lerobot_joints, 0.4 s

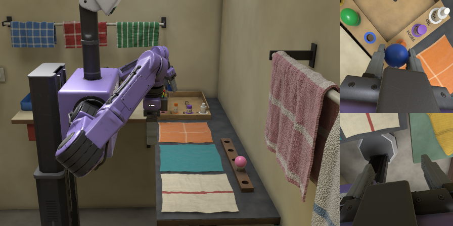R joints 149 87 74 139 11 -152 124, 269 -288 272, 0 0 -100, 0 -100 0, 94. L joints 139 119 67 121 -70 -128 87, 358 572 164, 29 26 -92, 68 -73 1, 43. Torso joints 677. Base. Camera 283 -1377 735, 3 94 -34, 100 -3 1
{"right_j1.pos": 149.4, "right_j2.pos": 86.9, "right_j3.pos": 73.8, "right_j4.pos": 139.0, "right_j5.pos": 10.5, "right_j6.pos": -152.1, "right_j7.pos": 123.5, "right_grip.pos": 100, "left_j1.pos": 139.4, "left_j2.pos": 119.2, "left_j3.pos": 66.6, "left_j4.pos": 121.3, "left_j5.pos": -69.7, "left_j6.pos": -128.5, "left_j7.pos": 87.5, "left_grip.pos": 46, "t1.pos": 676.5, "forward.pos": 0.0, "left.pos": 0.0, "turn_left.pos": 0.0}

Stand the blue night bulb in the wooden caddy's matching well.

{"right_j1.pos": 149.4, "right_j2.pos": 86.9, "right_j3.pos": 73.8, "right_j4.pos": 139.0, "right_j5.pos": 10.4, "right_j6.pos": -152.1, "right_j7.pos": 123.5, "right_grip.pos": 100, "left_j1.pos": 142.0, "left_j2.pos": 129.0, "left_j3.pos": 65.5, "left_j4.pos": 115.1, "left_j5.pos": -81.9, "left_j6.pos": -124.7, "left_j7.pos": 76.5, "left_grip.pos": 43, "t1.pos": 676.7, "forward.pos": 0.0, "left.pos": 0.0, "turn_left.pos": 0.0}
